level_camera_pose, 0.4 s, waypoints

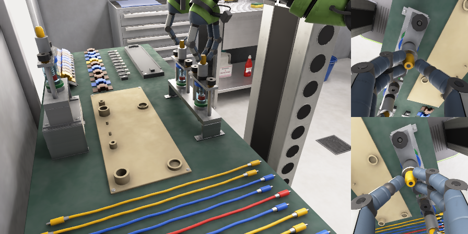R 17 243 873, 0 100 0, 99 0 10, 12, tips 0 -16 146, 12 13 147, -12 15 147. L 74 243 720, 0 100 0, -82 0 -58, 12, tips 0 16 146, 12 -14 148, -12 -13 147. Base. Camera 478, -1 53 85, 100 2 0
R504561468500600500599500510012t500500500i500500500m500500500 L519561430500600500418500442012t500500500i500500500m500500500 B500500500

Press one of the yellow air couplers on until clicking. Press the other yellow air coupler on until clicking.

R503554469500600500599500510023t500495500i500506500m500504500 L518554429500600500418500442023t500505500i500494499m500494500
